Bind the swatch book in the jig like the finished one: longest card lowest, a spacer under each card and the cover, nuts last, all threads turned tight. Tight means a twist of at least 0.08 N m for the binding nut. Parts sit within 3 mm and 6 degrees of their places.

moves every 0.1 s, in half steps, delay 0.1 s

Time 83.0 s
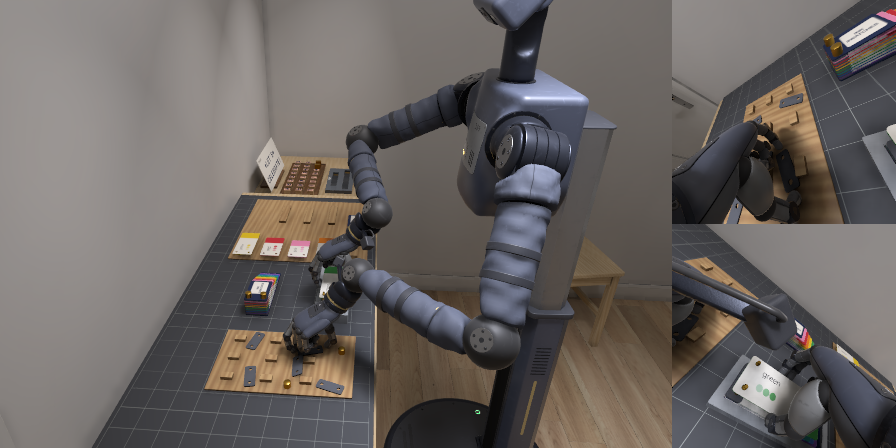C529 R500682512499600500400499509055t515511624i524580626m506581625r490541560l478540554e520614588 L488696467500600500598500521041t515492617i515414618m506457574r490460566l479461559e568645414

R496514499
R498522499 Lt501495493i500505493
R500524500 Lt500498498i499501500
R499520502 Lt500497500i500503500m500500498r500500498l500500499
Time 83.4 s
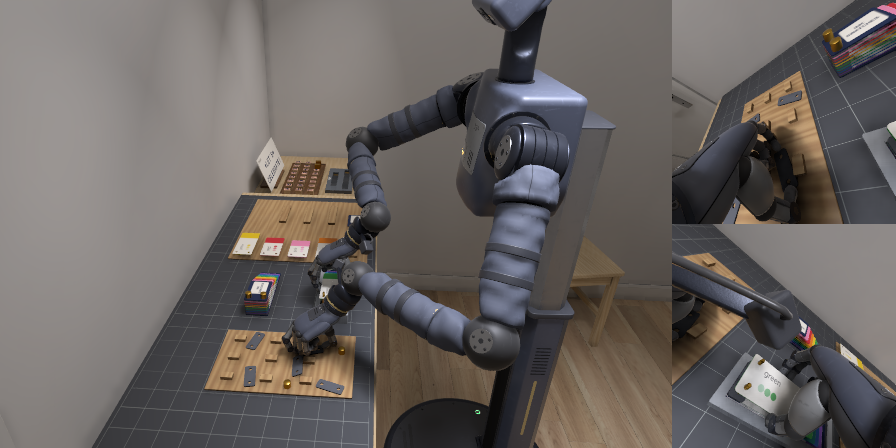C529 R499685512500600500400500508055t515511624i524580626m506581625r490541560l479540554e521615588 L488698467500600500598500521033t515486610i516420610m506457574r490460566l479461559e569645414

R501514503e501500498 Lm500500497r500500497l500500497
R500508500 Lm500500497
Lm500500497r500500497l500500497
Lm500500497
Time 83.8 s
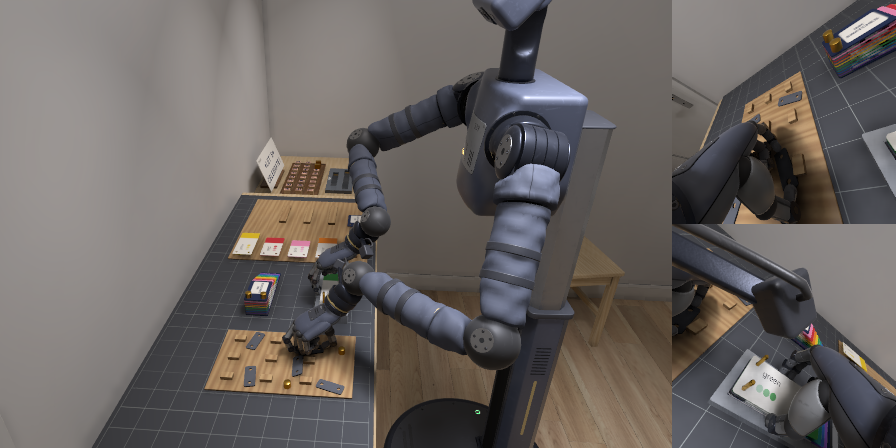C529 R500688512500600500400500508055t515511624i524580626m506581625r490541560l478540554e521616588 L488698467500600500598500521032t515486610i515421611m506456571r491460563l479461557e569645414

Lm500500497r499499498l500499498
hold
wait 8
R502500501
hold
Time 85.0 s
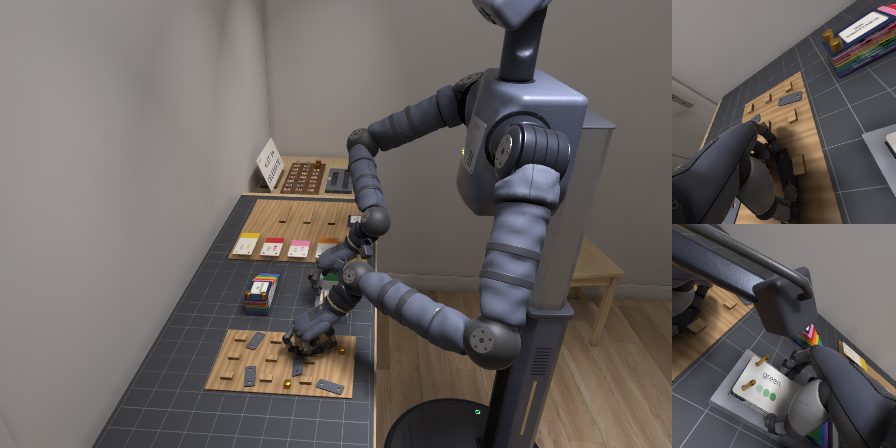C529 R500688512500600500400500508055t515511624i524580626m506581625r490541560l478540554e521616588 L488698467500600500598500521032t515486610i515421611m506456568r490459561l478460555e569645414

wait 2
Rt500502500i500499500m500499500
Rt499500500i500499500m500499500
Rt500498500i500502500m500502500
Rt500497500i500503500m500503500
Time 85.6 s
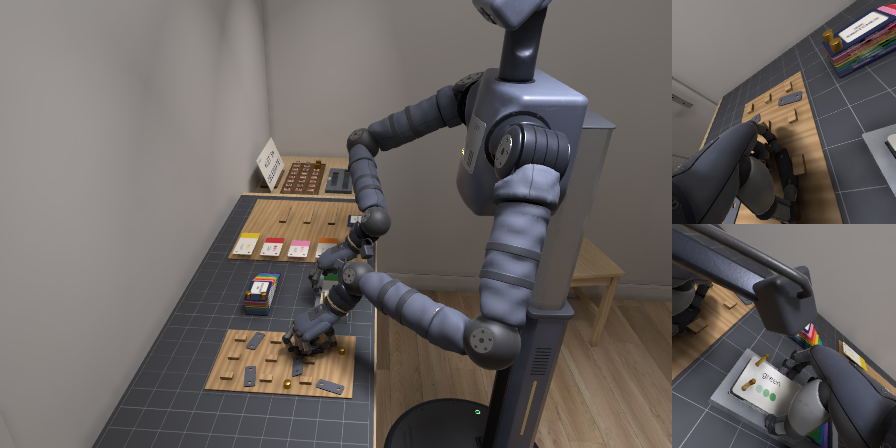C529 R500688512500600500400500508056t514509624i524580626m506581625r490541560l478540554e521616588 L488698467500600500598500521032t515486610i515421611m506456568r490459561l478460555e569645414

Rt500496500i500504500m500505500
Rt500496500i500506500m500506500r500500502l500500501
Rr500499503l500500502
Rt501499500l500500502
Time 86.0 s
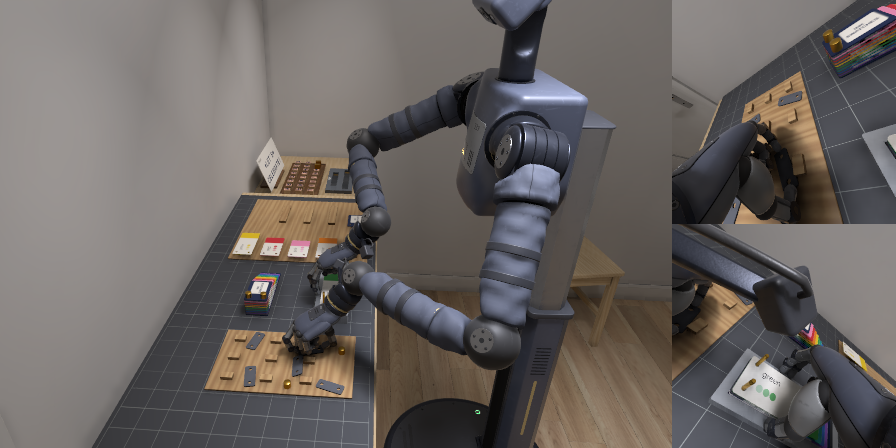C529 R500688512500600500400500508066t514505624i524586626m506587625r490541561l478540555e521616588 L488698467500600500598500521032t515486610i515421611m506456568r490459561l478460555e569645414

Rr500499503l500500502
Rr500500502
R499492502r500500502l500500502
R496478505r500500502
R484470518
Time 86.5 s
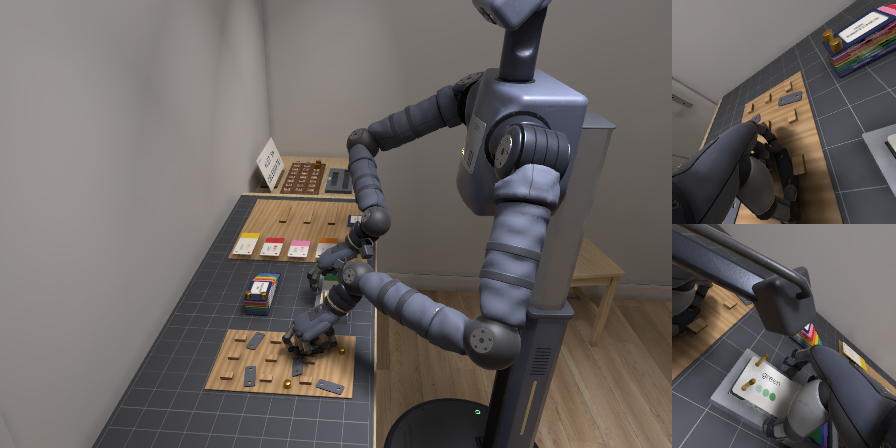C529 R500687512500600500400500508068t515505624i524588626m506588625r490540565l478540558e521616588 L488698467500600500598500521032t515486610i515421611m506456568r490459561l478460555e569645414

R467474535l501499501
R448482554
R437490568e504464558
R431494574e506464557
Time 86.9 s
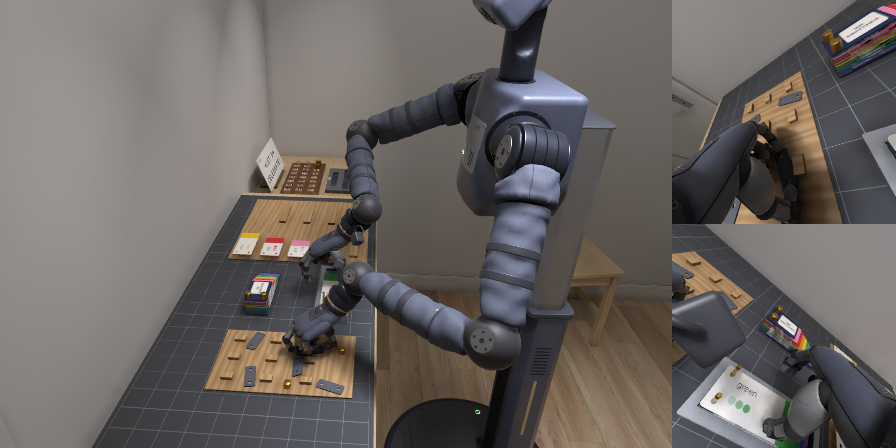C529 R493682519500600500400500508068t515505624i524588626m506588625r490540566l479540559e521611595 L488698467500600500598500521032t515486610i515421611m506456568r490459561l478460555e569645414

R429496573e511470554
R431498574e513472549
R430500576
R430500576
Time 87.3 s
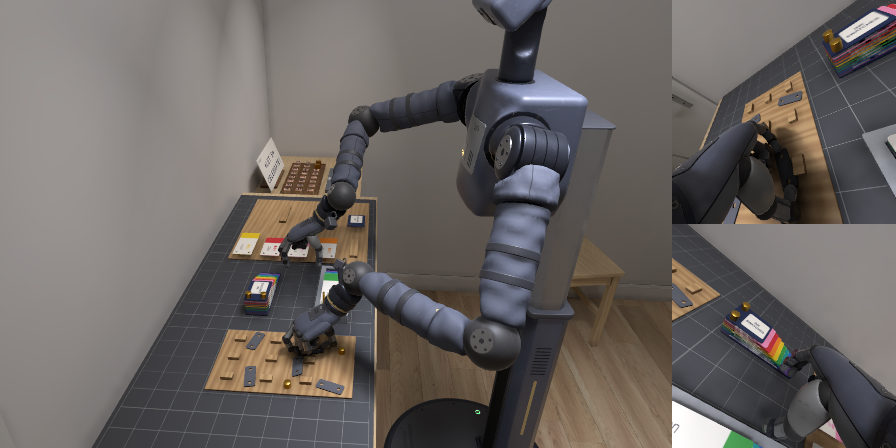C529 R478681536500600500400500508068t515505624i524588626m506588625r490540566l479539559e523604607 L488698467500600500598500522032t515486610i515421611m506456568r490459561l478460555e569645414

R428500575
R429500573
R431500574e506480519
R430500576e504480514
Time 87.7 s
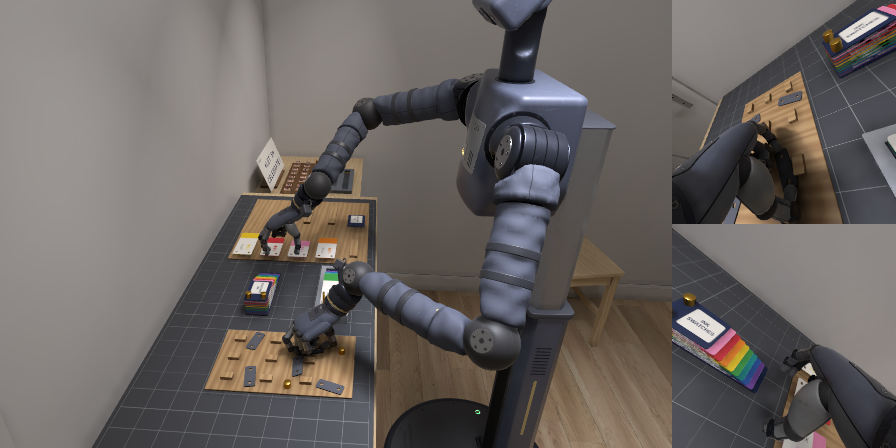C529 R462681552501600500400501508068t515505624i524588626m506588625r490540566l479539559e525601614 L488698467500600500598500522032t515486610i515421611m506456568r490459561l478460555e569645414

R430500576e500486506
R431504574500498500500
R432508572
R438516566
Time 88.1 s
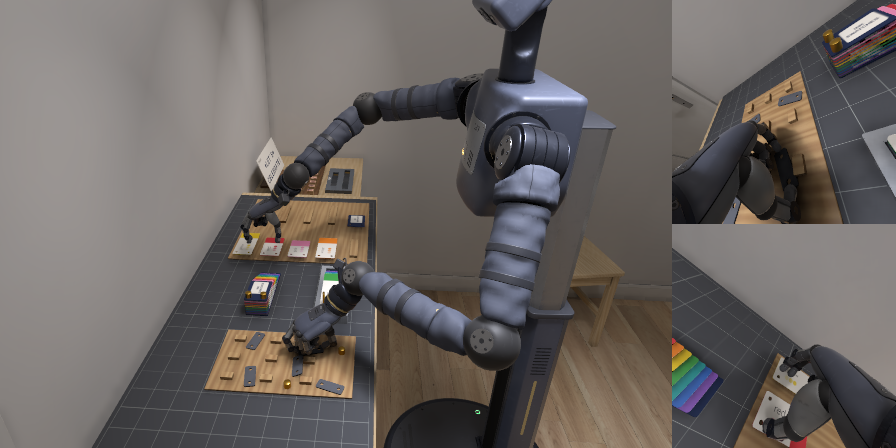C529 R446682569501600500400501507068t515505624i524588626m506588625r490540566l479539559e525597615 L488698467500600500598500522032t515486610i515421611m506456568r490459561l478460555e569645414

R447522556
R460524544
R471522530
R484514518
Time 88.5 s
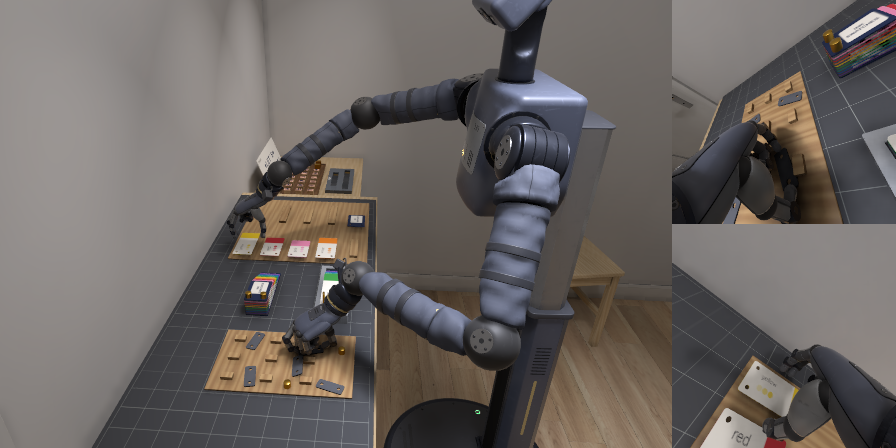C529 R435686581501600500400501507068t515505624i524588626m506588625r490540566l479539559e523600611 L488698467500600500598500522032t515486610i515421611m506456568r490459561l478460555e569645414

R494504506
L500500500
R500500500 L500496500
L500490500
